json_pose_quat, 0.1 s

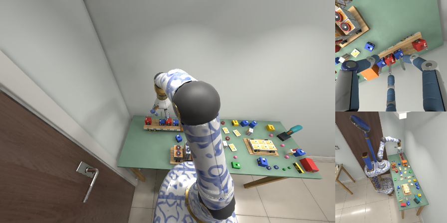R 475 214 249, 2 1 -100, 86 52 2, 60, tips 0 -38 147, 33 19 147, -33 19 147. Base. Camera 18 156 798, 66 4 -75, 6 -100 0
{"arm": {"position": [0.475, 0.214, 0.249], "rotation": [0.004, 0.491, 0.871, 0.009], "gripper": 0.060, "thumb": [0.000, -0.038, 0.147], "index": [0.033, 0.019, 0.147], "middle": [-0.033, 0.019, 0.147]}, "base": [0.000, 0.000, 0.000]}

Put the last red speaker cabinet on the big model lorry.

{"arm": {"position": [0.447, 0.153, 0.249], "rotation": [0.001, 0.373, 0.928, 0.003]}}
